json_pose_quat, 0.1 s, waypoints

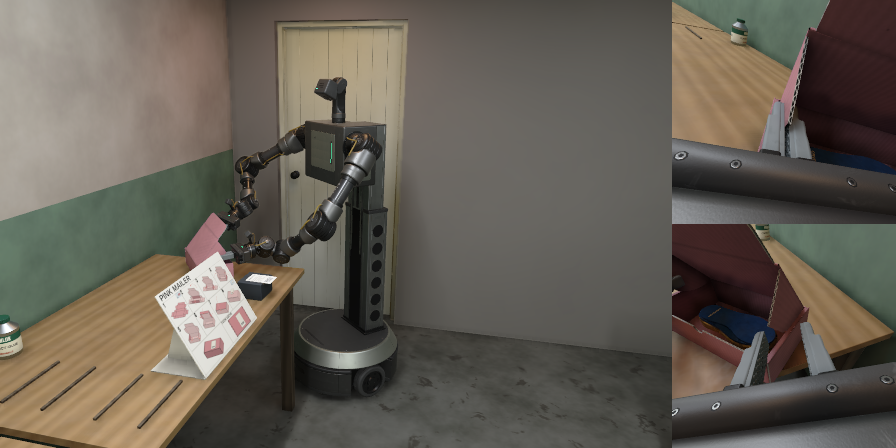R 602 -189 126, 87 40 -30, 47 -86 21, 37. L 679 92 99, 100 -2 -6, -2 -100 5, 2. Base. Camera 1276 1989 816, -50 -82 -28, -85 52 1
{"right": {"position": [0.602, -0.189, 0.126], "rotation": [0.060, -0.763, -0.259, -0.589], "gripper": 0.037}, "left": {"position": [0.679, 0.092, 0.099], "rotation": [0.025, 0.728, 0.013, 0.685], "gripper": 0.002}, "base": [0.000, 0.000, 0.000]}

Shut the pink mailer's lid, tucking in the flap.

{"right": {"position": [0.610, -0.197, 0.145], "rotation": [0.049, -0.767, -0.311, -0.560], "gripper": 0.073}, "left": {"position": [0.679, 0.092, 0.098], "rotation": [0.025, 0.733, 0.014, 0.680], "gripper": 0.000}, "base": [0.000, 0.000, -0.001]}
